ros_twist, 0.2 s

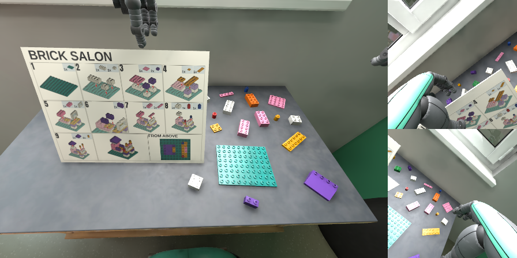R 396 -339 306, 0 0 -100, 100 0 0, 96, tips 15 -12 123, 21 106 124, 4 106 125, -13 107 122, -28 104 102. L 564 62 307, -8 -1 -100, -99 8 8, 55, tips 15 -10 124, 24 -79 126, 6 -82 125, -10 -40 66, -21 -39 60. Base. Head -4 32. Camera 231 -6 418, 62 -6 -78, -7 -100 2

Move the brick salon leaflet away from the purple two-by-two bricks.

right_twist: {linear: {x: 0.000, y: 0.000, z: 0.000}, angular: {x: 0.00, y: 0.00, z: 0.00}}
right_gripper: {position: 0.096}
right_thumb: {thumb_x: 0.000, thumb_y: 0.000, thumb_z: 0.000}
right_index: {index_x: 0.000, index_y: 0.000, index_z: 0.000}
right_middle: {middle_x: 0.000, middle_y: 0.000, middle_z: 0.000}
right_ring: {ring_x: 0.000, ring_y: 0.000, ring_z: 0.000}
right_little: {little_x: 0.000, little_y: 0.000, little_z: 0.000}
left_twist: {linear: {x: 0.021, y: 0.084, z: 0.013}, angular: {x: -0.02, y: 0.19, z: -0.20}}
left_gripper: {position: 0.045}
left_thumb: {thumb_x: 0.000, thumb_y: -0.005, thumb_z: 0.000}
left_index: {index_x: 0.000, index_y: 0.015, index_z: 0.000}
left_middle: {middle_x: 0.000, middle_y: 0.000, middle_z: 0.000}
left_ring: {ring_x: 0.000, ring_y: 0.000, ring_z: 0.000}
left_little: {little_x: 0.000, little_y: 0.000, little_z: 0.000}
cmd_vel: {linear: {x: 0.000, y: 0.000}, angular: {z: 0.00}}
head: {pan: 0.00, tilt: 0.00}
